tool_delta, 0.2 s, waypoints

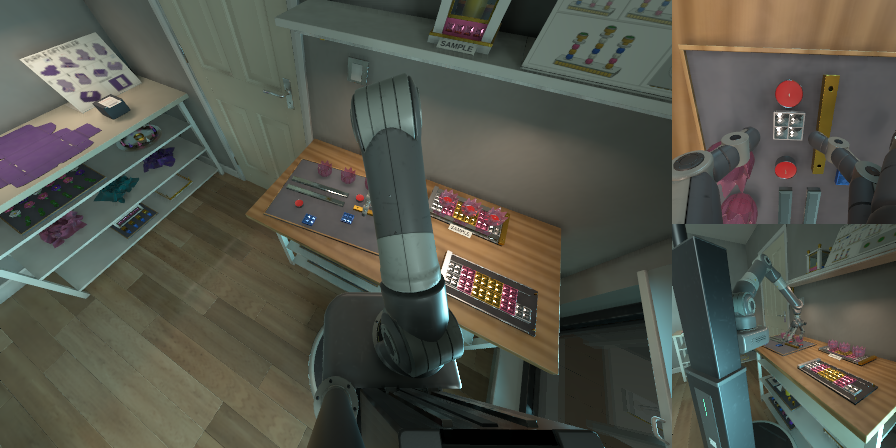R 190 754 611, -1 100 0, -40 -1 -92, 58, tips 0 -41 176, 30 125 157, 0 40 178, -30 124 157. Camera 825, 0 85 53, 100 0 0

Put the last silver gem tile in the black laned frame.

R499499502500500500501t500500500i500500500m500500500r500500500
